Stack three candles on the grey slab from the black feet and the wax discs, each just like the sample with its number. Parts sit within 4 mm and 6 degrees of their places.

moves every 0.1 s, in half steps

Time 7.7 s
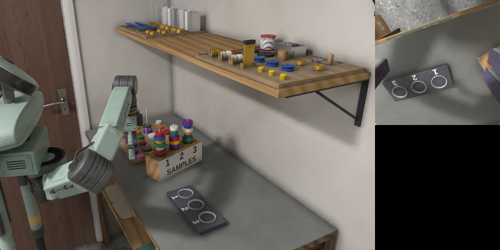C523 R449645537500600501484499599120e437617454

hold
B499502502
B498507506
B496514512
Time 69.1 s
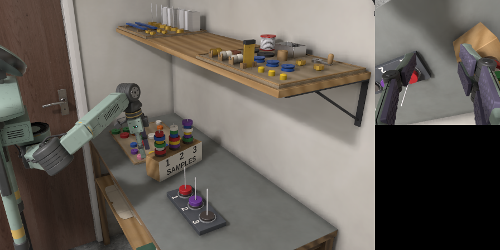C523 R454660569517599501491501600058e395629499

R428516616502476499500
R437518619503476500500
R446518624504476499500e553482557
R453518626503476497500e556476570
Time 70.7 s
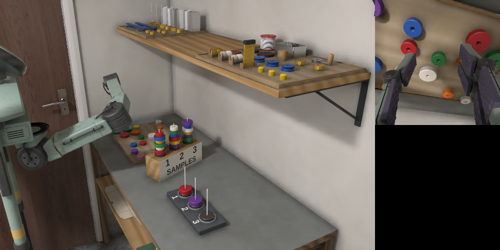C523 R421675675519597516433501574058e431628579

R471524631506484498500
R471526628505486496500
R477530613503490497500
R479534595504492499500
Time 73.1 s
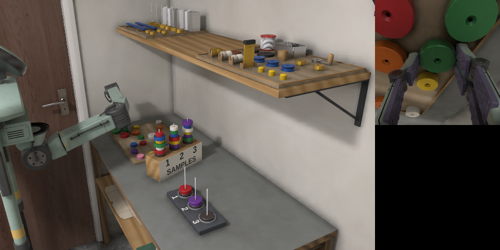C523 R413697711518596521425500566048e424640610

R501460492
R509446458500504500500
R518442420500508500500
R525450388500514500500
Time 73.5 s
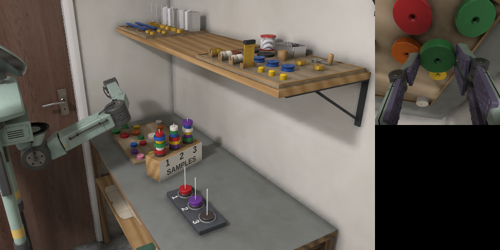C523 R415687703519596521426500568048e426634603

R526462374498516501500
R526472371498518501500
R527474370498520501500e516486382
R527474367497522503500e518514386
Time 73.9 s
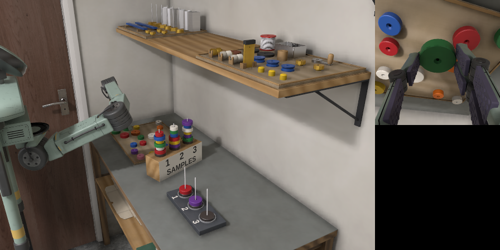C523 R420680676522596519435499576048e431629578

R526474369497522503500e513526390
R527476373498524501500e500514388
R527474370497526500500e487498384
R529474366497528500500
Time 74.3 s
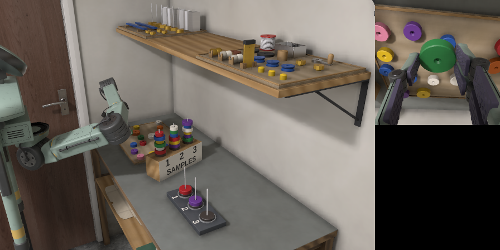C523 R425674649524596515449499586048e431632553

R527476370498528501500e461488380
R527476367498530501500e450486376
R526474369498528501500
R530474370498528501500
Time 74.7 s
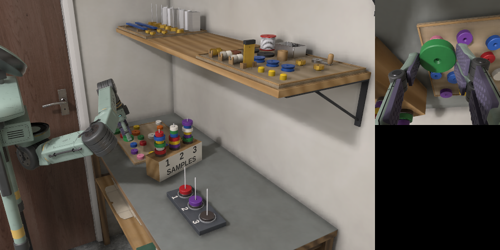C523 R431669622526596510467499594048e422631528

R537476369498530501500
R544478374497530500500e432504410
R550478374497532500500e428500417
R555480375498532501500e423492427
